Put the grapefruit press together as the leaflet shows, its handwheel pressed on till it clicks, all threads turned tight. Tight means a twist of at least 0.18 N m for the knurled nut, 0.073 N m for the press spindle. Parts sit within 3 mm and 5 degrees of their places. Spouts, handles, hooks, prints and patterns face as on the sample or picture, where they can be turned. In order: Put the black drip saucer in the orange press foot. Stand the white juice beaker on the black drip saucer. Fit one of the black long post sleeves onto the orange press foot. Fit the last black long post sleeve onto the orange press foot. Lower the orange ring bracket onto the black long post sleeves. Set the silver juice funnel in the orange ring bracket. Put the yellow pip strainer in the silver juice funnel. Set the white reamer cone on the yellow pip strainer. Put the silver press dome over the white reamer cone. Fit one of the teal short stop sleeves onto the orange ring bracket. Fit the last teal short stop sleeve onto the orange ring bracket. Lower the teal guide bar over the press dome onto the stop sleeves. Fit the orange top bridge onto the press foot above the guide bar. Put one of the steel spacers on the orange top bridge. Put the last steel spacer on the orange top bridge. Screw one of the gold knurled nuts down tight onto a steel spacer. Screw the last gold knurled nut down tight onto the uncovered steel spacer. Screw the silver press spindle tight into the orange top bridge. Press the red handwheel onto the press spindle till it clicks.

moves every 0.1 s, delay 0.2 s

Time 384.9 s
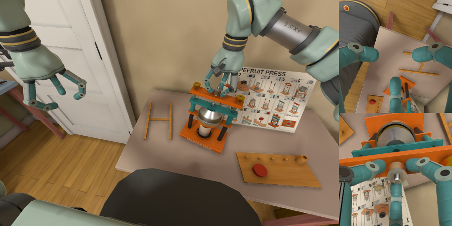C547 R545575348500600501460499591033t500476646i522513647m480513647e596537303 L426565323500600500437500578049t500533633i528484634m472484634e371531286

R501498499500425500500t500499501
R501498498501425500500
R501498498501425500500
R501499498501425499500e499490498
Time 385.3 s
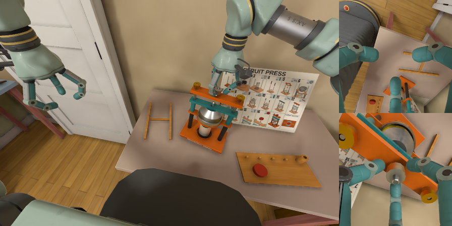C547 R545575348500600500405500530035t500474646i523513646m478513647e596532301 L426565323500600500437500578049t500533633i528484634m472484634e371531286

R501499499500425499500
R501499499500425499500
R501499499500425500500
R501499498500425500500
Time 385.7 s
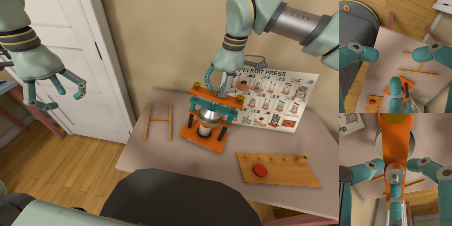C547 R545575348500600501422501437036t500474647i523513646m478513647e597528300 L426565323500600500437500578049t500533633i528484634m472484634e371531286

R501499498500425500500
R501498498500425500500
R501499498501425500500
R501498499501425500500
